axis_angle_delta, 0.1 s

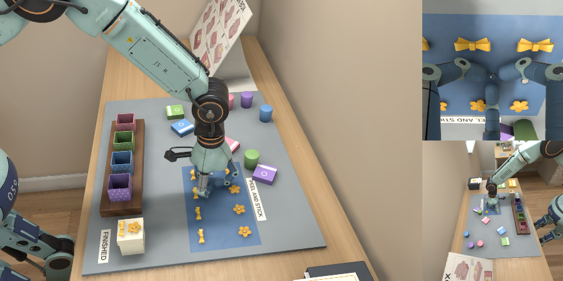R 559 -112 8, 1 0 -100, 54 84 0, 17, tips 0 -16 132, 15 8 132, -14 8 132. Base. Camera 438 -690 673, 15 74 -66, 98 -20 1

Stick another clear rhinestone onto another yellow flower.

position: 0.0 0.0 -0.2; rotation: 0.47 0.88 -0.01 0.1; gripper: 0.9; thumb: 0.0 0.4 0.0; index: -0.4 -0.2 0.0; middle: 0.4 -0.2 0.0
base: 0.0 0.0 0.0
